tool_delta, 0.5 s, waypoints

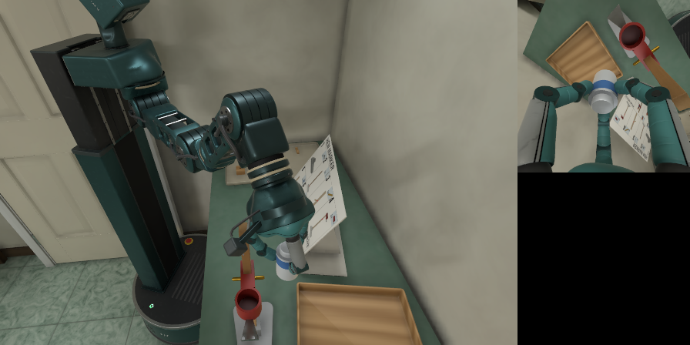R 32 398 292, 13 99 0, -33 4 94, 34, tips 0 -25 152, 22 13 152, -22 13 152. Base. Camera 1517, -2 61 79, 100 4 0

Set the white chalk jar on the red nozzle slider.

R581504532495495522485t500514494i481489490m518490491
